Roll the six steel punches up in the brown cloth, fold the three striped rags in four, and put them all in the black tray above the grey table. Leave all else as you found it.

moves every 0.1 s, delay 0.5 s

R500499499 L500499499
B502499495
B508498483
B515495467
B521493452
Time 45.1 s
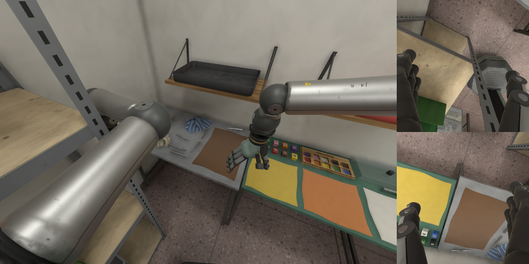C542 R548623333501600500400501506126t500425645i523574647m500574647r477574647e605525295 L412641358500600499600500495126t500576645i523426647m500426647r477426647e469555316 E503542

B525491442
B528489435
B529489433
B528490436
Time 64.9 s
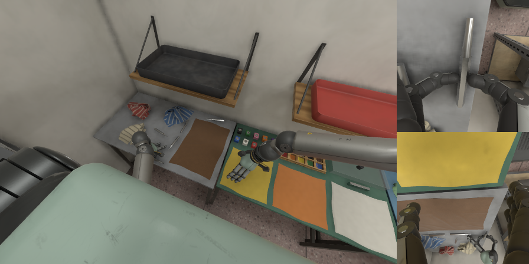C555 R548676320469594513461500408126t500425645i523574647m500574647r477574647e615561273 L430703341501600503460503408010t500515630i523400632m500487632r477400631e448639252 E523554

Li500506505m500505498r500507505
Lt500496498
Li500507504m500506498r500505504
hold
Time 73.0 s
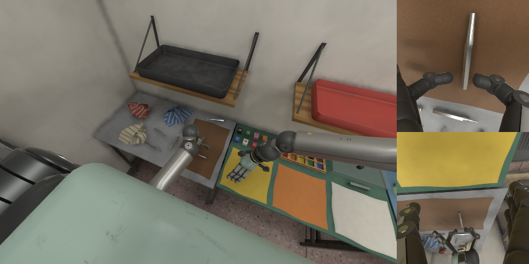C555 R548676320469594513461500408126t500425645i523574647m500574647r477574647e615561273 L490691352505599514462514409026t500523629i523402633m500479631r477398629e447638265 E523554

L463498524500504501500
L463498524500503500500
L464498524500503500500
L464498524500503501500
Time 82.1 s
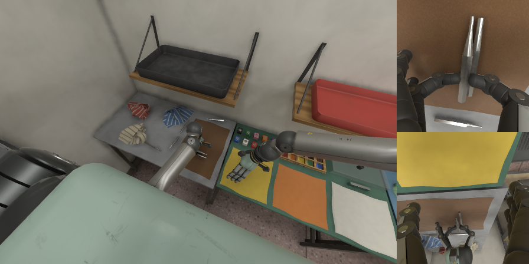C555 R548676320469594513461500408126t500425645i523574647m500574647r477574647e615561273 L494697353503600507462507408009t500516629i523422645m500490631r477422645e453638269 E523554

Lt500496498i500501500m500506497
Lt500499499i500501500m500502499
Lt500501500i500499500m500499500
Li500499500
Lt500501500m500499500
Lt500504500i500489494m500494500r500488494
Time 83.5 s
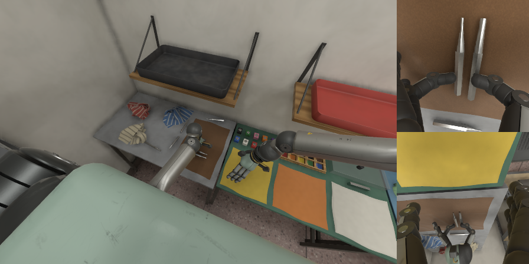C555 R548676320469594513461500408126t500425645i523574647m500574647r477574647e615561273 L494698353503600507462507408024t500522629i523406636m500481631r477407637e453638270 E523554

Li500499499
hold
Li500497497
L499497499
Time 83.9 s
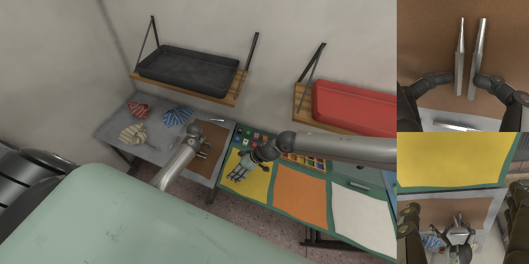C555 R548676320469594513461500408126t500425645i523574647m500574647r477574647e615561273 L494698353503600507462507408026t500523629i523398629m500479631r477399630e453638270 E523554

L499488500
L497478500i500497497
L492474501
L484477502500501500500e489499508
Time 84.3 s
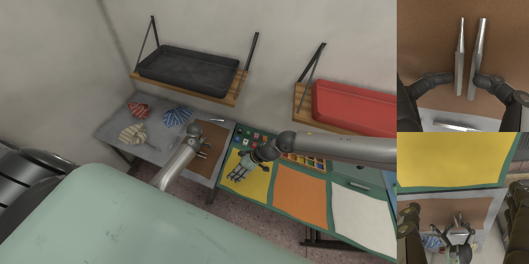C555 R548676320469594513461500408126t500425645i523574647m500574647r477574647e615561273 L494698353503600507462507408026t500523629i523399631m500479631r477398629e453638270 E523554

L472486503
L461495505500502500500
L457499505
L458500505500502500500
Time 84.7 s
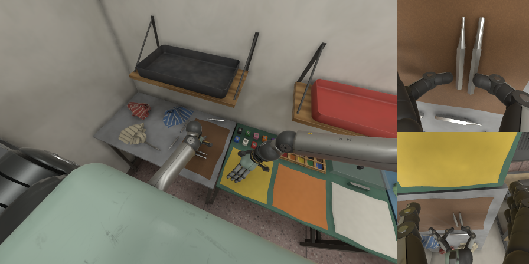C555 R548676320469594513461500408126t500425645i523574647m500574647r477574647e615561273 L493692353503600507462507408026t500523629i523400631m500479631r477398629e449638271 E523554

L458500505
L458500505500502500500
L458500506
L458500505500502501500
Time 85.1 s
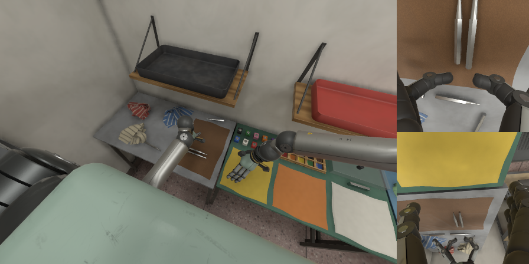C555 R548676320469594513461500408126t500425645i523574647m500574647r477574647e615561273 L480687355503600507460508409026t500523629i523400631m500479631r477398629e445638269 E523554

L458499505500502501500
L458499505500502500500
L458500506
L458500506500501500500
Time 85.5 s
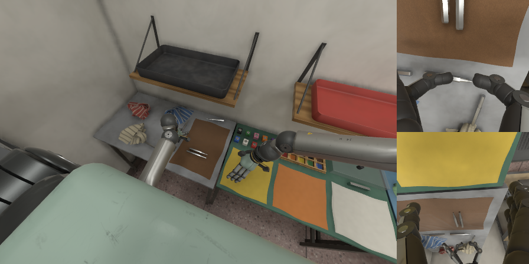C555 R548676320469594513461500408126t500425645i523574647m500574647r477574647e615561273 L461687358504600507457508410026t500523629i523400631m500479631r477398629e445638267 E523554

L460502505500502501500
L463506505
L474513504
L486518502
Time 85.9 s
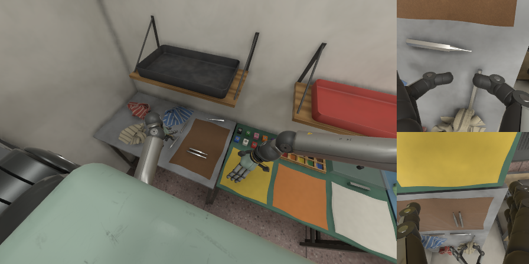C555 R548676320469594513461500408126t500425645i523574647m500574647r477574647e615561273 L442688360504600506455507411026t500523629i523400631m500479631r477398629e445638268 E523554

L495512501
L499504499
L501499499501501500500
L501499498
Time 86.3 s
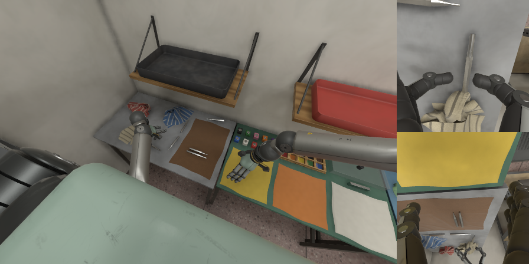C555 R548676320469594513461500408126t500425645i523574647m500574647r477574647e615561273 L426690363503600506453507412026t500523629i523400631m500479631r477398629e444637273 E523554

L500499499500500500500
L500500499
L499505499500501500500
L498511499
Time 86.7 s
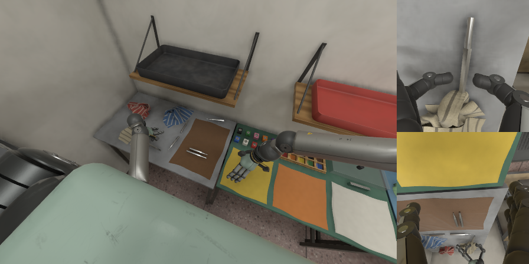C555 R548676320469594513461500408126t500425645i523574647m500574647r477574647e615561273 L423695364503600506453507412026t500523629i523400631m500479631r477398629e445637273 E523554

L498512499500501500500
L499510500
L500510499
L500508499
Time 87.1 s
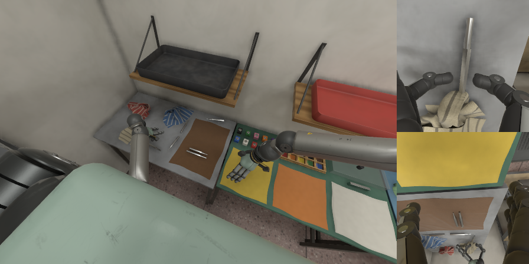C555 R548676320469594513461500408126t500425645i523574647m500574647r477574647e615561273 L423695364503600506452507412026t500523629i523400631m500479631r477398629e445637273 E523554

L500505499
hold
hold
Lt500498500i500498498m500502500
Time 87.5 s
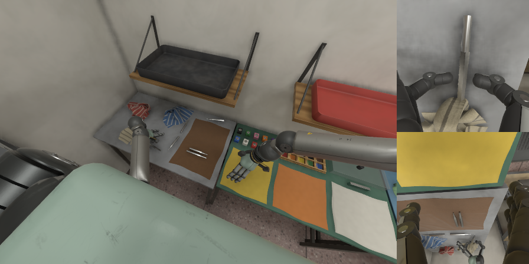C555 R548676320469594513461500408126t500425645i523574647m500574647r477574647e615561273 L423701364503600506451507413026t500523629i523400631m500479631r477398629e446637274 E523554

Lt500495500m500505500
Lm500505500
Lm500505500
Lt500497500m500505500
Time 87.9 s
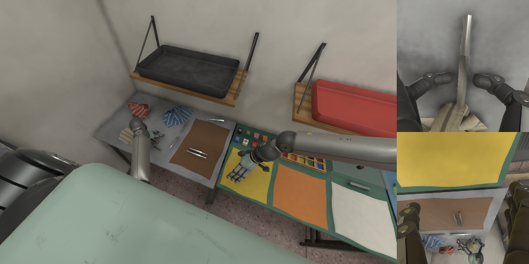C555 R548676320469594513461500408126t500425645i523574647m500574647r477574647e615561273 L423703364503600506451507413025t500522629i523400631m500479631r477398629e446637274 E523554

Lt500497500m500505500
Lt500497500m500505500
Lt500497500m500505500
Lt500501500m500502499
Lt500499498i500499499m500504497r500502502
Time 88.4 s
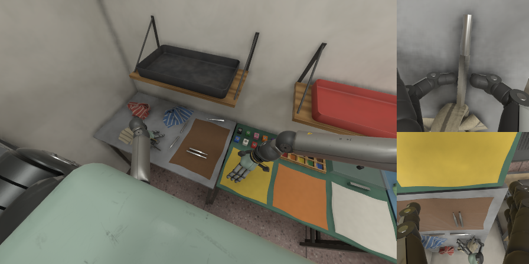C555 R548676320469594513461500408126t500425645i523574647m500574647r477574647e615561273 L423703364503600506451507413015t500518629i523400632m500485631r477398629e446637274 E523554

Lt500498498i500503502m500506496r500505504
Lt500497498i500506505r500506505
Lt500496498i500506505r500506505
Li500504503r500506505
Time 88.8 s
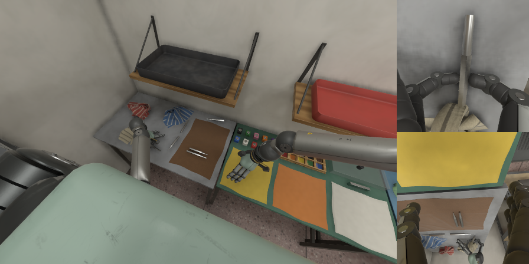C555 R548676320469594513461500408126t500425645i523574647m500574647r477574647e615561273 L423703364503600506451507413010t500516629i523400632m500488632r477398629e446637274 E523554

Lt500496499i500503502r500507505
Li500503502m500506498r500507504
Lr500507504
L500498499i500503502m500506497r500507504
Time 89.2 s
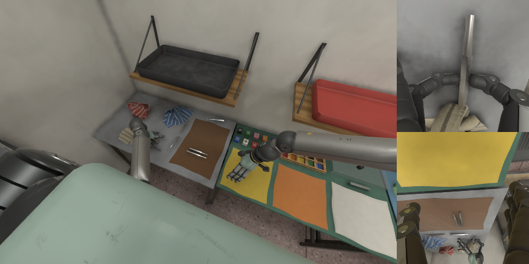C555 R548676320469594513461500408126t500425645i523574647m500574647r477574647e615561273 L423703364503600506451507413009t500516628i523407637m500489630r477403634e447637274 E523554

L500495499
L500492499t500495498i500503502m500507497r500507504
L500490499r500506503
L500490499r500506503
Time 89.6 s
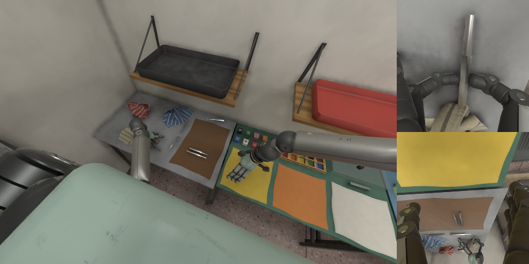C555 R548676320469594513461500408126t500425645i523574647m500574647r477574647e615561273 L423703364503600506451507413009t500516629i523409639m500489631r477411639e447637274 E523554

L500490499r500505503
L500490500
L500493499
hold
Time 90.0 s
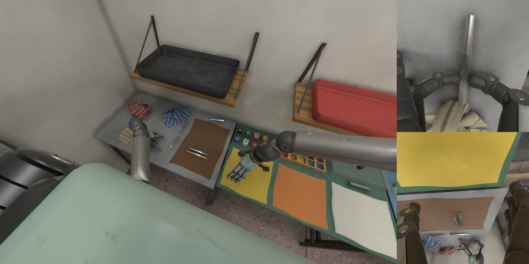C555 R548676320469594513461500408126t500425645i523574647m500574647r477574647e615561273 L423700363503600506451507413008t500515629i523412641m500490631r477417642e446637274 E523554

hold
hold
L505491499
L511484498
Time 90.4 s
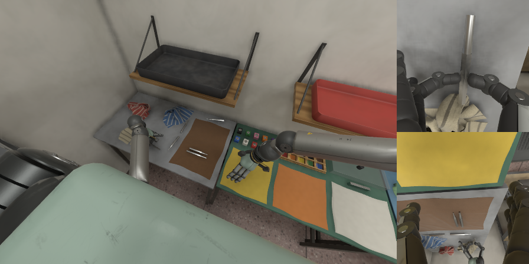C555 R548676320469594513461500408126t500425645i523574647m500574647r477574647e615561273 L423697364503600506451507413008t500515629i523412641m500490631r477422645e445637274 E523554

L514483496
L516485496
L522488495500499500500
L529492494
L534496493500498500500
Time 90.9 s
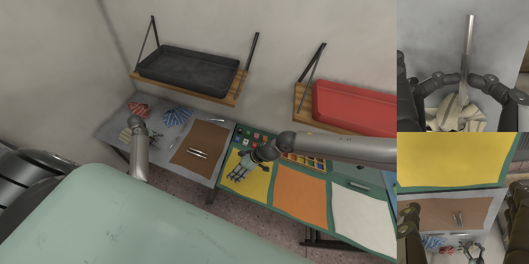C555 R548676320469594513461500408126t500425645i523574647m500574647r477574647e615561273 L424694364503600506451507413008t500515629i523412641m500490631r477422645e445637272 E523554

L536497494500498500500
L536499493500498500500
L536499493500498499500
L535499494500498499500
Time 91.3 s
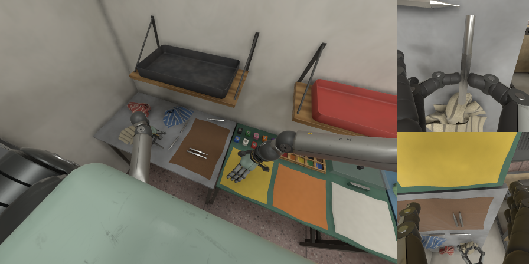C555 R548676320469594513461500408126t500425645i523574647m500574647r477574647e615561273 L433689362503600506452507413008t500515629i523412641m500490631r477422645e445638269 E523554

L536499494500498500500
L536499493500498500500
L536499493500498500500
L535499493500498500500
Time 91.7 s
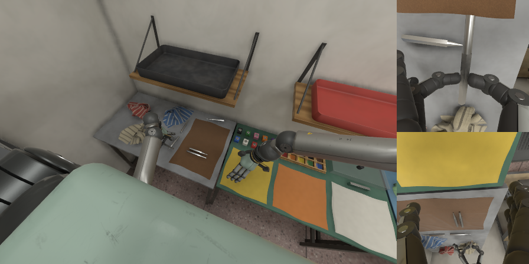C555 R548676320469594513461500408126t500425645i523574647m500574647r477574647e615561273 L449688359503600506454507411008t500515629i523412641m500490631r477422645e445638266 E523554

L535498494500498499500
L536498494500498499500
L535499494
L534501493500498500500
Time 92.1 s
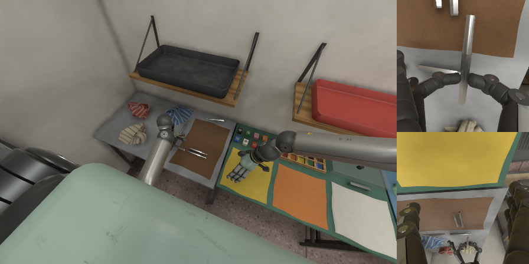C555 R548676320469594513461500408126t500425645i523574647m500574647r477574647e615561273 L465688357503600506457507410008t500515629i523412641m500490631r477422645e445638266 E523554

L532503493
L524508494
L514513495
L507514497
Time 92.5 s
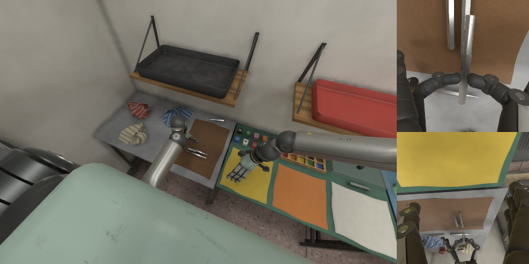C555 R548676320469594513461500408126t500425645i523574647m500574647r477574647e615561273 L481688354503600506460507409008t500515629i523412641m500490631r477422645e446638269 E523554

L503512498
L501510498
L500509498
L500505499
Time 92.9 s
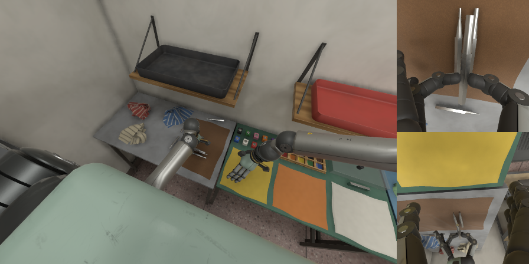C555 R548676320469594513461500408126t500425645i523574647m500574647r477574647e615561273 L493691352502600506461507408008t500515629i523412641m500490631r477422645e449638270 E523554

hold
hold
L499499499t500497498m500505497
Lt500499499m500502499
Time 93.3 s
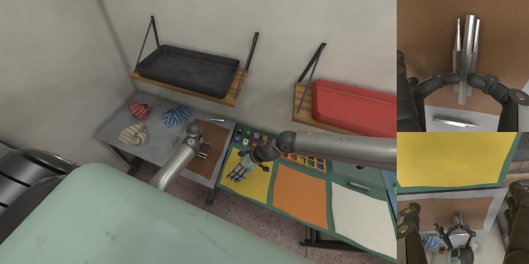C555 R548676320469594513461500408126t500425645i523574647m500574647r477574647e615561273 L494697352503600506461507408008t500515629i523412641m500490631r477422645e452638269 E523554

Lt500501500m500499500
hold
Lt500502500m500498500
Lt500504500i500493495m500494500r500488493
Lt500507500i500492494m500491500r500482489
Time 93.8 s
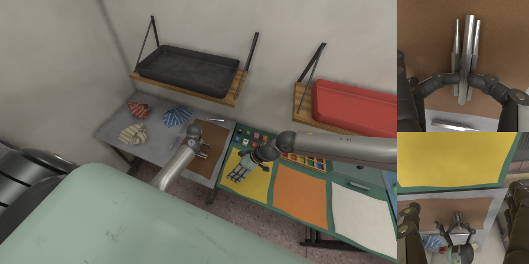C555 R548676320469594513461500408126t500425645i523574647m500574647r477574647e615561273 L494698351503600506461507408008t500515629i523412641m500490631r477422645e452638269 E523554

Lt500507500i500492494m500491499r500481488
Lt500504500i500492493r500486490
Li500492494m500497500r500491494
Lr500494496
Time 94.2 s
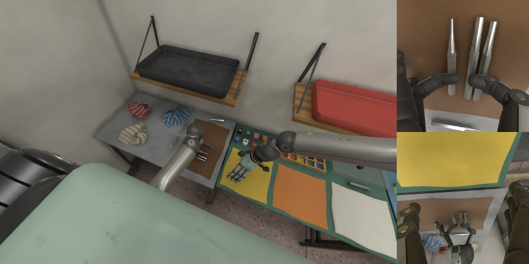C555 R548676320469594513461500408126t500425645i523574647m500574647r477574647e615561273 L494698352503600506461507408011t500517629i523411640m500488631r477421645e452638269 E523554

Li500496497
hold
hold
L499488500r500499499
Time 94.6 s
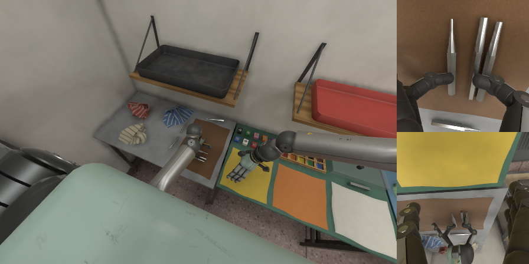C555 R548676320469594513461500408126t500425645i523574647m500574647r477574647e615561273 L494698352503600506461507408025t500522629i523402633m500480630r477401632e452638269 E523554

L498477500500499500500r500498498
L495475502500497500500
L492480503500495500500e492498512
L491487504500491500500
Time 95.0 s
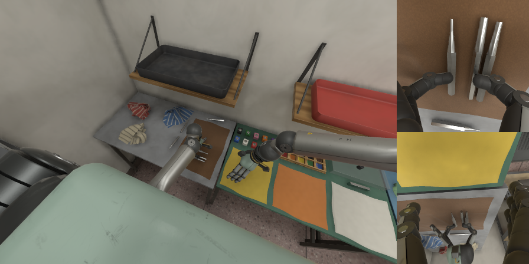C555 R548676320469594513461500408126t500425645i523574647m500574647r477574647e615561273 L494698352503600506461507408026t500523629i523397629m500479631r477399631e452638269 E523554

L490493504500487500500
L488497505500484500500
L487498505500484500500
L487499505500484500500
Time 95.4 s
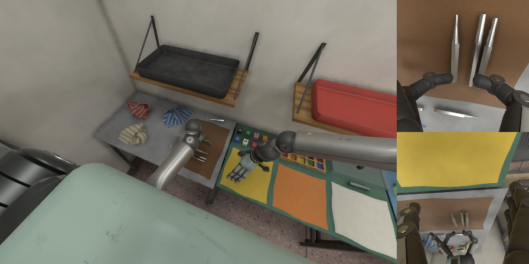C555 R548676320469594513461500408126t500425645i523574647m500574647r477574647e615561273 L492689352502600507465507406026t500523629i523398629m500479631r477399631e448638272 E523554

L487499506500484500500
L486499506500484501500
L486499506500484501500
L487499506500484500500
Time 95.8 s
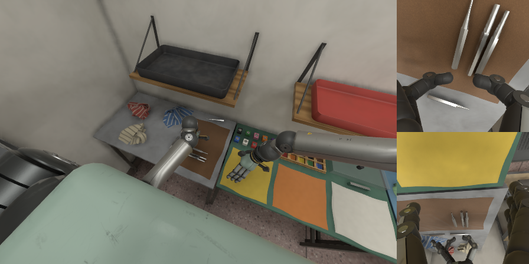C555 R548676320469594513461500408126t500425645i523574647m500574647r477574647e615561273 L488687355501600507487507401026t500523629i523398629m500479631r477399631e446637274 E523554

L487499506501484500500
L487500505501485500500
L487500505500485500500
L487499506500484500500
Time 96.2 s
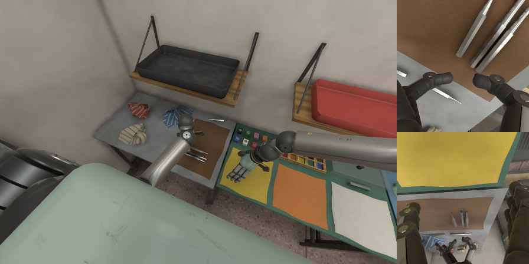C555 R548676320469594513461500408126t500425645i523574647m500574647r477574647e615561273 L482687358499600507512507401026t500523629i523398629m500479631r477399631e444636277 E523554

L488499507500484500500
L489500506500485500500
L488500506500484500500
L488499506500484500500
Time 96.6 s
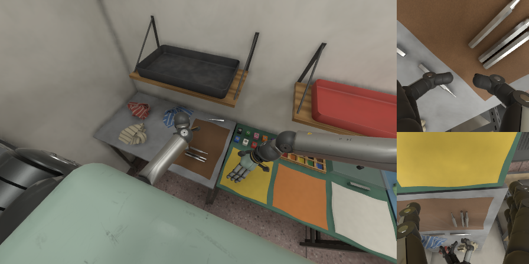C555 R548676320469594513461500408126t500425645i523574647m500574647r477574647e615561273 L476687360498600507535507407026t500523629i523398629m500479631r477399631e442636279 E523554

L488499506500484501500
L488499506500484501500
L489500506500485500500
L490501506500485500500
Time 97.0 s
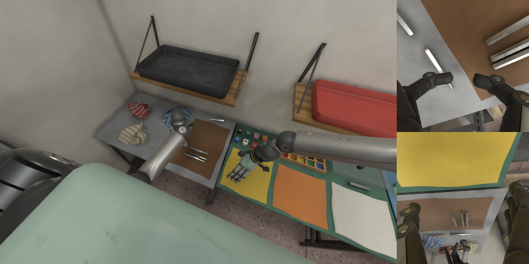C555 R548676320469594513461500408126t500425645i523574647m500574647r477574647e615561273 L471688364496600506557507418026t500523629i523398629m500479631r477399631e442635282 E523554

L490501506500484500500
L490502505501485500500
L490505505501488500500
L490512505500493500500
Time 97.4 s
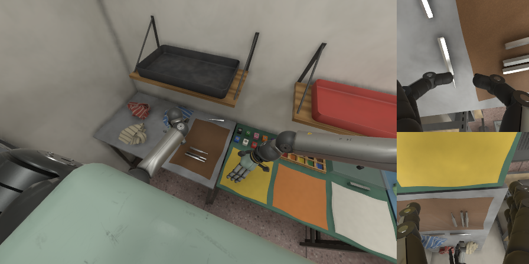C555 R548676320469594513461500408126t500425645i523574647m500574647r477574647e615561273 L465688367495600504575507434026t500523629i523398629m500479631r477399631e441634286 E523554

L491518503
L496512501
L499503499
hold
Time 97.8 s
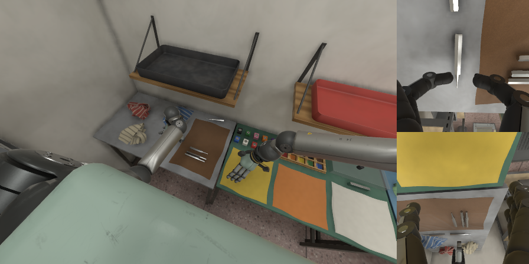C555 R548676320469594513461500408126t500425645i523574647m500574647r477574647e615561273 L461689369494600503588507452026t500523629i523398629m500479631r477399631e443633288 E523554

hold
L500506499500501500500
L501512499500502500500
L501512499
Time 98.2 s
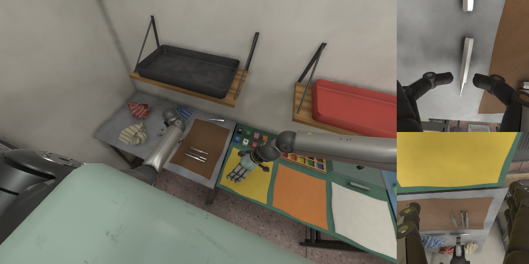C555 R548676320469594513461500408126t500425645i523574647m500574647r477574647e615561273 L459695371494600503589507454026t500523629i523398629m500479631r477399631e447633287 E523554

L501510499
L500510499
L500508499
L500504499
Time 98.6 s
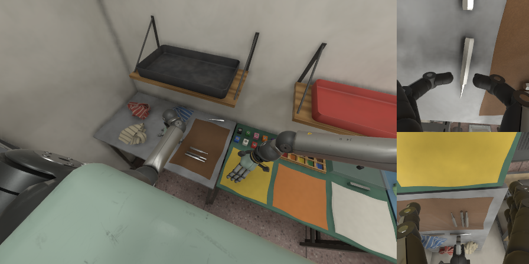C555 R548676320469594513461500408126t500425645i523574647m500574647r477574647e615561273 L459698370494600503588507453026t500523629i523398629m500479631r477399631e450633287 E523554

hold
L500499499
hold
Lt500498500m500502500r500498498
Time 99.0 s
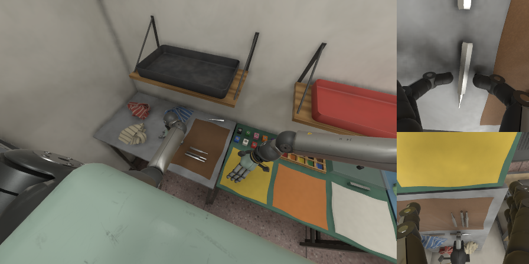C555 R548676320469594513461500408126t500425645i523574647m500574647r477574647e615561273 L459702370494600503588507453026t500523629i523398629m500479631r477399631e454633286 E523554

Lt500495500m500505500
Lm500505500
Lt500496500m500505500
Lt500497500m500505500
Lt500497500m500505500
Lt500497500m500505500
Lt500496500m500505500
